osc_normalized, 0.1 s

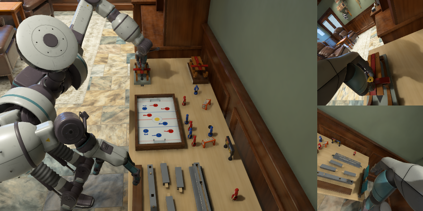R 542 -400 367, 0 0 -100, 100 0 0, 119, tips 21 -14 152, 30 130 154, 6 130 155. L 378 752 110, -1 0 -100, 56 -83 0, 16, tips 22 -38 153, 33 -75 154, 9 -74 155. Base. Camera 766 -932 1127, -12 77 -63, 99 16 2

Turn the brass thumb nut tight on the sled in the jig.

[0.000, 0.000, 0.000, 0.000, 0.000, 0.000, -1.00, 0.000, 0.000, 0.000, 0.000, 0.000, 0.000, 0.000, 0.000, 0.000, 0.001, 0.002, 0.000, 0.008, 0.002, -0.328, 0.98, 0.000, 0.000, 0.000, 0.000, 0.000, 0.000, 0.000, 0.000, 0.000, 0.000, 0.000, 0.000]
